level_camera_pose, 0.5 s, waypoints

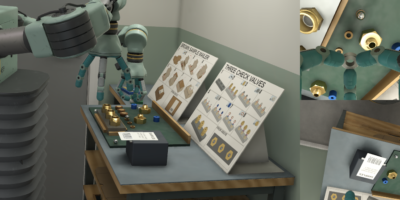R -104 316 1316, 0 100 0, 0 0 100, 142, tips 0 -82 147, 71 41 147, -71 41 147. L -31 472 1800, 1 100 0, 27 0 96, 18, tips 0 17 132, 15 -8 132, -14 -8 133. Base. Camera 572, 2 25 97, 100 -7 0
R474579579500600500500500600142t500500500i500500500m500500500 L492618700501600500527500596018t500500500i500500500m500500500 B500500500

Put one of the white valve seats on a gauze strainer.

L469620714500600500527500596003t500497498i497501498m504502497
